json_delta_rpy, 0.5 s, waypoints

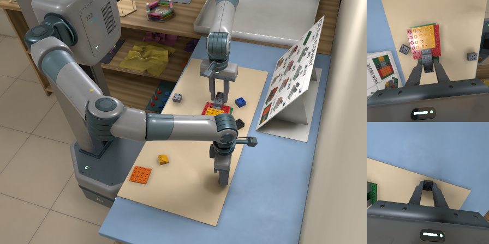R 750 -293 36, 0 0 -100, 25 -97 0, 30. L 613 -1 91, 0 0 -100, -99 -11 0, 38. Camera 1011 -942 1142, -34 56 -76, 90 43 -8

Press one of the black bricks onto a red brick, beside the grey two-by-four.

{"right": {"position": {"x": -28.8, "y": 75.3, "z": 70.4}, "rotation": {"roll": 0.0, "pitch": -0.1, "yaw": -0.6}, "grip": 0.00}, "left": {"position": {"x": 31.1, "y": 78.1, "z": 32.8}, "rotation": {"roll": 0.2, "pitch": -0.1, "yaw": 11.3}, "grip": 0.36}}
